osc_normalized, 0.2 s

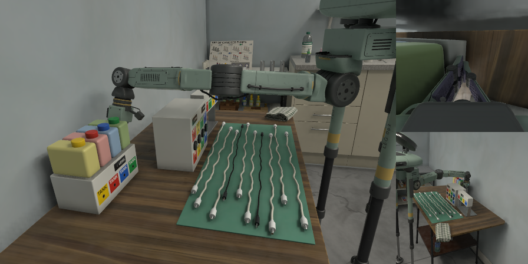R 956 -84 833, 22 24 -95, -30 -90 -30, 1. Base. Camera 736 807 1229, -8 -92 -37, -99 10 -4

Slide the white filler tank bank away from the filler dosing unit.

[0.000, 0.000, 0.000, 0.000, 0.000, 0.000, 0.93, 0.000, 0.001, 0.001]
